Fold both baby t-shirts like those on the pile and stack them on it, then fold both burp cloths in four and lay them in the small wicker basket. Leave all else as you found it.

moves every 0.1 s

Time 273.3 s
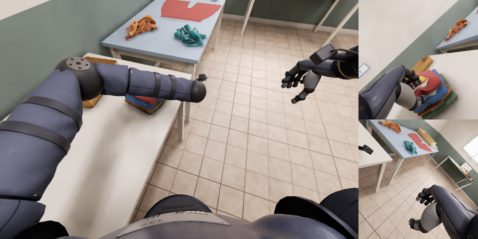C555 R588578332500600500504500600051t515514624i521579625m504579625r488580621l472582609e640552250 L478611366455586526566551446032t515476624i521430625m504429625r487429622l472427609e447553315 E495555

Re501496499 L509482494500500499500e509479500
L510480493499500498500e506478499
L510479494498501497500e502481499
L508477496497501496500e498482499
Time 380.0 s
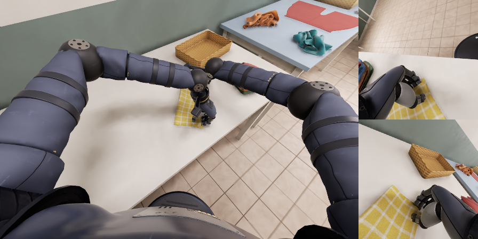C556 R530633394492600501510500599023t515528624i521565625m504566625r487566622l472568609e581565308 L523633338467594508407466511023t515472625i521435625m504435625r487434621l472432609e443552328 E508556

hold
R502496500 L504500499
R504493500 L509499498
R505490500 L512498498e512496501
R506489500 L513497497
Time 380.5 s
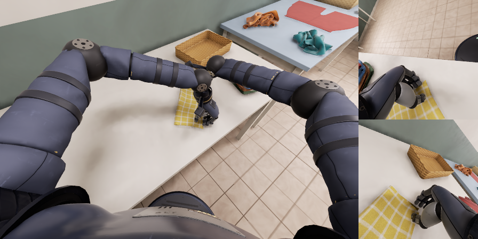C556 R531630394492600501510500599023t515528624i521565625m504566625r487566622l472568609e583563308 L527632337467594508407466511023t515472625i521435625m504435625r487434621l472432609e447551329 E508556

R507487500 L511495497
R508485500 L508493497
R508484500 L504492498500500499500
R510483499500500499500 L502489498499499498500
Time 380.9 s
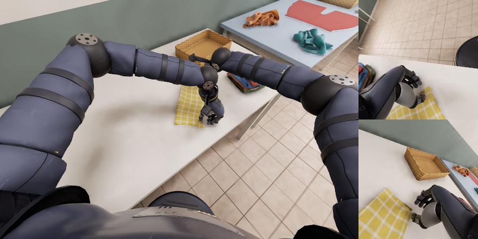C556 R535623394492600501510499599023t515528624i521565625m504566625r487566622l472568609e587560307 L530628336467594508407466511023t515472625i521435625m504435625r487434621l472432609e449549328 E508556

R510484499499499498500 L501486499499498497500
R509483499499498497500 L500484499499498495500
R509484498500498497500 L499482498498498494500
R509485498500498497500 L499480499498497494500
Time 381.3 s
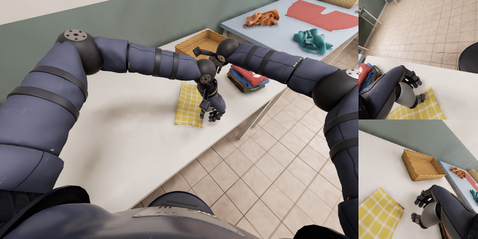C556 R539615394495600501508500600023t515528624i521565625m504566625r487566622l472568609e590555306 L531621336473596505404473509023t515472625i521435625m504435625r487434621l472432609e445547328 E508556

R508487498 L499481499498497495500
R507488498500499498500 L499483499498498495500
R506491498500499497500 L499486499499498496500e489493499
R504494498499499498500 L499488500499498496500
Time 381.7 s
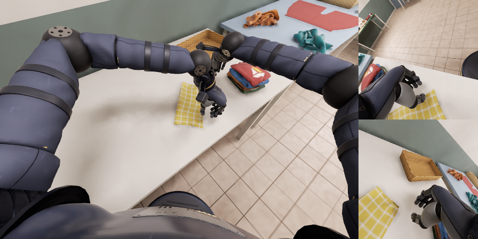C556 R543611393499600501506499600023t515528624i521565625m504566625r487566622l472568609e592552305 L530614335481598502402481506023t515472625i521435625m504435625r487434621l472432609e439545328 E508556

R502496499499499499500 L499494499
hold
hold
hold
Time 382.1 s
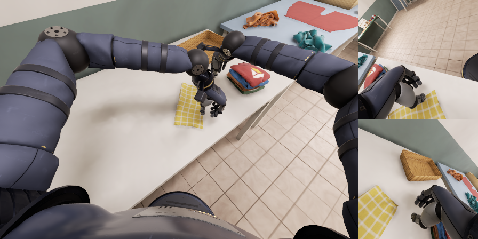C556 R543611393500600500505500600023t515528624i521565625m504566625r487566622l472568609e592552305 L530613335483598501402483505023t515472625i521435625m504435625r487434621l472432609e438546328 E508556

R500500499t500495500i500505500m500505500r500505500l500505500 L495498502500498500500t500503500i500496500m500496500r500496500l500496500
R501500497501500501500t500487500i500513500m500513500r500513500l500514500 L490497503499497499500t500512500i500487500m500488500r500489500l500488500
R502500496t500487500i500513500m500513500r500513500 L487497504499496499500t500513500i500487500m500487500r500489500l500487500
R502500496501500502500m500508500 L486497504499495499500r500491500
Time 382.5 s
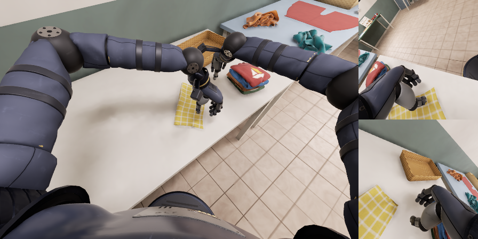C556 R544611392499600501505499600044t515518624i521576625m504577625r487577622l472579609e594552304 L527613336484599499401484501042t515481625i521424625m504425625r487425622l472422609e434545327 E508556

R502500496500499502500 L484497505499494499500
R503500495500499502500 L483497506499494499500i500499500
R502500494501499502500 L481496507499493499500
R502500493501499502500 L481496508499492499500e479494494
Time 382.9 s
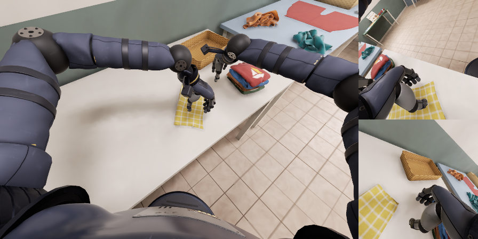C556 R545611390496600502504499600050t515514624i521579625m504579625r487580622l472581609e598553303 L519611339486599496401485492050t515486625i521421625m504421625r487421622l473418609e426545326 E508556

R502500493501499502500 L481497509499491498500
R502499493500500503500 L480498509498491498500
R501500492500499503500 L480498510498491498500
R500500491501499502500 L480498511498490498500
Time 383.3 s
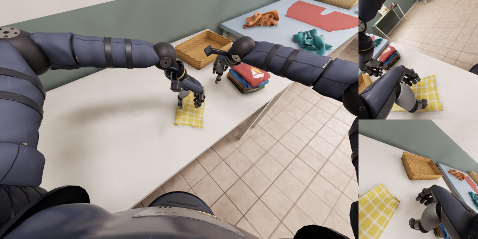C556 R545610386492600502503498600050t515514624i521579625m504579625r487580622l472581609e602553300 L511610343490599492403488478050t515486625i521421625m504421625r487421622l473418609e416544323 E508556

R500500491501499503500 L481499511499489497500
R500500491500499503500 L483499510499488497500
R498500491500498503500 L484500510498488497500
R498500491501498503500 L485500511498487497500e487498493
